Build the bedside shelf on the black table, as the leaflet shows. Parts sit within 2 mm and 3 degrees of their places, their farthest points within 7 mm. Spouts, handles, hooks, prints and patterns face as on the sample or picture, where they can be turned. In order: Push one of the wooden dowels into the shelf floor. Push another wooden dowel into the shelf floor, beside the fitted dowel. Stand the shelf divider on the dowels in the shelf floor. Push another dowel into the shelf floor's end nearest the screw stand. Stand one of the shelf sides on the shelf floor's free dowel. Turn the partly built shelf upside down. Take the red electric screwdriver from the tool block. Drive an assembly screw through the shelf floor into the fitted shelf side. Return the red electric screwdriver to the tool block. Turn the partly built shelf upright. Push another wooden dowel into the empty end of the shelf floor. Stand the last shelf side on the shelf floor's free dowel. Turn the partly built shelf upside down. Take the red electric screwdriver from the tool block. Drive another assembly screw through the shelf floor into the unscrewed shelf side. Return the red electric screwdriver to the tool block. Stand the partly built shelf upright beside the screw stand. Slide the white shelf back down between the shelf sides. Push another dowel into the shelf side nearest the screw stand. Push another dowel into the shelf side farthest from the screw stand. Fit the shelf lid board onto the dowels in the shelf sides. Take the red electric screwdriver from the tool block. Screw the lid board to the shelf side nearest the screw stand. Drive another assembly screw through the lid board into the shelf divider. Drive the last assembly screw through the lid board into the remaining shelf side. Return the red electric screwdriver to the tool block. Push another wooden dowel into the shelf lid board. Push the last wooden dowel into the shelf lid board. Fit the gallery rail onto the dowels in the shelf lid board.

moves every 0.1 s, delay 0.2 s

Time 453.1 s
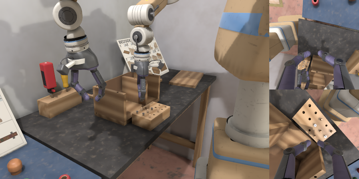C521 R506581441500600500513500401017t500483646i500516646e534481476 L468560391513598516406507534020t500519646i500482647e484475334

R501498499
hold
R501498498
hold
R501498499
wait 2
R502502499
R502507499
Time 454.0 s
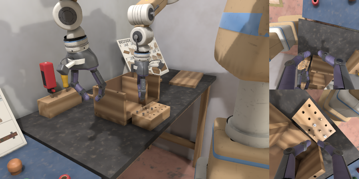C521 R506581441500600500513500401017t500483646i500516646e534481476 L468560391513598516406507534020t500519646i500482647e484475334

R502513499
R502517499
R502518499
R502516499
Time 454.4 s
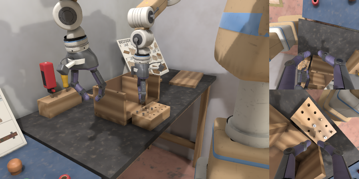C521 R506585441500600500513500401017t500483646i500516646e534485475 L468560391513598516406507534020t500519646i500482647e484475334

R502511499
R501506499t500505500i500496500
hold
R501500500t500505500i500496500
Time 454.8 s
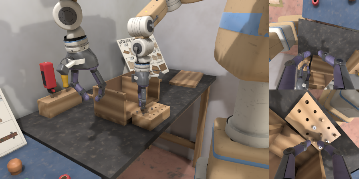C521 R507592440500600500513500401017t500483646i500516646e534489473 L468560391513598516406507534020t500519646i500482647e484475334

Rt500501500i500499500
Rt500504498i500494498
Rt500501500i500497500
Rt500504498i500495498
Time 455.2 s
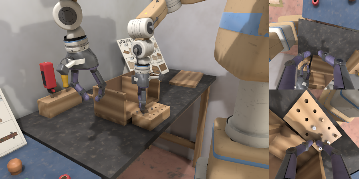C521 R507592440500600500513500401008t500488646i500513646e534489473 L468560391513598516406507534020t500519646i500482647e484475334

Rt500508497i500491496
R501496500t500511495i500486493
R501492500
R500487499
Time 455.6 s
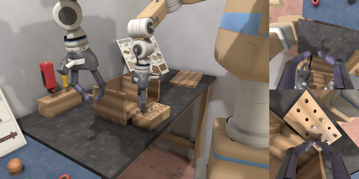C521 R507592440500600500513500401004t500490645i500510646e534489473 L468560391513598516406507534020t500519646i500482647e484475334

R498481499t500509496
R493472499
R488463498
R481456496
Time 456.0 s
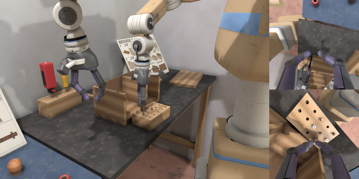C521 R506586440500600500513500401003t500491645i500510645e534484475 L468560391513598516406507534020t500519646i500482647e484475334

R474452494
R468454493
R466461493
R470475494
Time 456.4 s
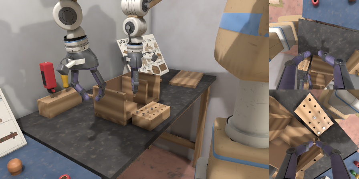C521 R494566438500600500513500401003t500491645i500510645e531473470 L468560391513598516406507534020t500519646i500482647e484475334

R474488494
R482501496
R490507498
R497506500
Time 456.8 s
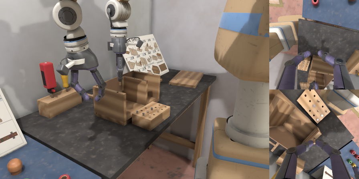C521 R483560436500600500513500401003t500491645i500510645e528470459 L468560391513598516406507534020t500519646i500482647e484475334

R501503500
hold
hold
R502499500
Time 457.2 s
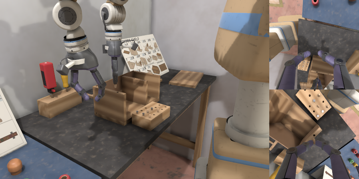C521 R481562436500600500513500401003t500491645i500510645e527472457 L468560391513598516406507534020t500519646i500482647e484475334

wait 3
R503499501
hold
hold
R503499500
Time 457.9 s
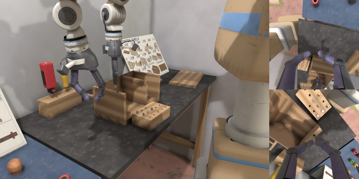C521 R481563436500600500513500401003t500491645i500510645e527472457 L468560391513598516406507534020t500519646i500482647e484475334

hold
hold
hold
hold
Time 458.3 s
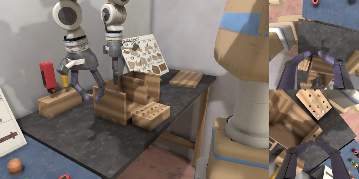C521 R482563436500600500513500401003t500491645i500510645e527472458 L468560391513598516406507534020t500519646i500482647e484475334

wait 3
R503499500
R503500500
R504502499499500501500
R505504499
R506504500499500501500
R505504501499500501500
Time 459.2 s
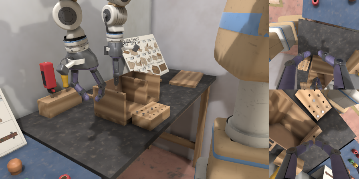C521 R483564436499600499513499401003t500491645i500510645e528473459 L468560391513598516406507534020t500519646i500482647e484475334

R504504500499500501500
R503504500
R502504499
R502503500
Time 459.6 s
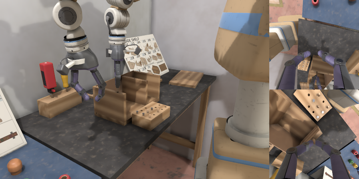C521 R483566436498600498513498401003t500491645i500510645e528474462 L468560391513598516406507534020t500519646i500482647e484475334

R502501500
hold
hold
hold
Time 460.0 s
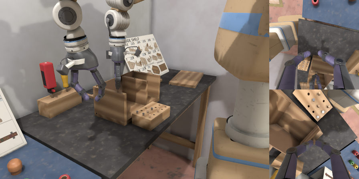C521 R483567436498600498513498401003t500491645i500510645e528475461 L468560391513598516406507534020t500519646i500482647e484475334

Rt500505498i500493497
R502498500t500499500i500499500
Rt500498500i500502500
R502498500t500496500i500504500
R502497500t500494500i500506500
Rt500494501i500507501
R502495500i500504501
R502494500501500499500
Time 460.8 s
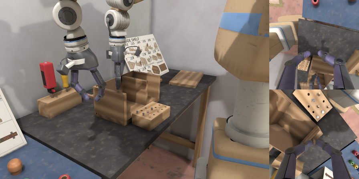C521 R484567436498600498513498401013t500485645i500515645e528474462 L468560391513598516406507534020t500519646i500482647e484475334

R501492502t500499500
R501490504501500499500
R501491507501500499500
R501494508
